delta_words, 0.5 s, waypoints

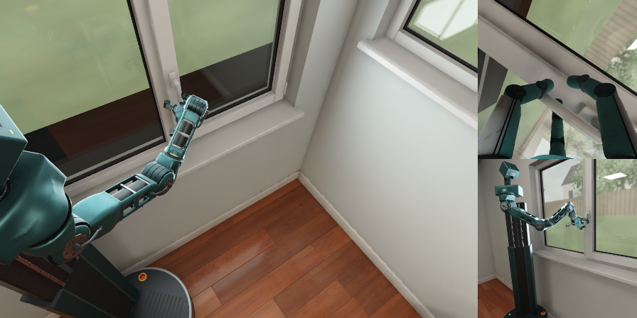R -226 855 887, -52 33 79, -19 -94 27, 31, tips 0 -15 153, 22 13 155, -26 15 155. Camera 2115, 3 81 59, 100 -3 0

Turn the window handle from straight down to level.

R left 1 near 1 tipaway 0 close 27t500503499i491495498m522488490
